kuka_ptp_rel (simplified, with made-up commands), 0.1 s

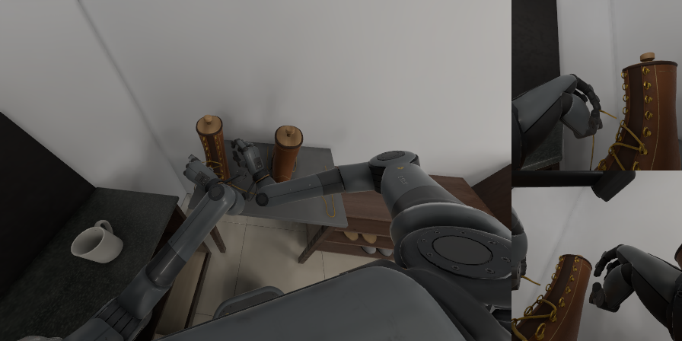R joints 51 52 -88 105 105 74 -26, 617 -68 187, 84 53 -13, 27 -20 94, 3, tips 17 33 107, 25 61 109, 6 44 75, -13 40 67. L joints 17 14 -44 110 114 87 -78, 590 69 169, 85 14 -51, -29 -68 -67, 0, tips 17 -40 108, 24 -49 109, 6 -45 65, -13 -42 58. Torso joints 635. Base. Camera 125 -21 631, 62 -17 -76, -27 -96 0

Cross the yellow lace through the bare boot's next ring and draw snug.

R: PTP_REL {A1 -0.26, A2 -1.02, A3 -0.22, A4 -1.60, A5 -0.50, A6 0.16, A7 0.67}
L: PTP_REL {A1 1.66, A2 -1.20, A3 -0.51, A4 -1.26, A5 0.68, A6 1.82, A7 -0.04}
